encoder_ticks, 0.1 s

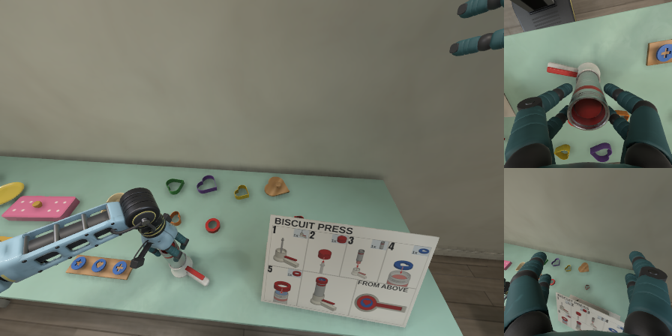R joints 82 74 -13 121 -87 99 -54, 402 -299 683, 83 23 -50, 22 -97 -9, 112, tips 19 -66 131, 19 66 131, -19 66 131, -19 -66 131. L joints 39 64 -62 121 -118 84 128, 373 242 148, 0 0 -100, 26 97 0, 42, tips 19 29 131, 19 -29 131, -19 -30 131, -19 29 131. Torso joints 828. Base. Head 0 45. Camera 134 -1 731, 71 0 -71, 0 -100 0
2980,2884,1900,3430,1061,3170,1435,112,19,-66,131,19,66,131,-19,66,131,-19,-66,131,2492,2771,1339,3426,706,3007,3509,42,19,29,131,19,-29,131,-19,-30,131,-19,29,131,828,0,0,2048,2047,2560

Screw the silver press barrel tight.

2980,2884,1900,3430,1061,3170,1435,112,19,-66,131,19,66,131,-19,66,131,-19,-66,131,2482,2766,1350,3425,702,3013,3839,40,19,27,131,19,-27,131,-19,-27,131,-19,27,131,828,0,0,2048,2046,2560
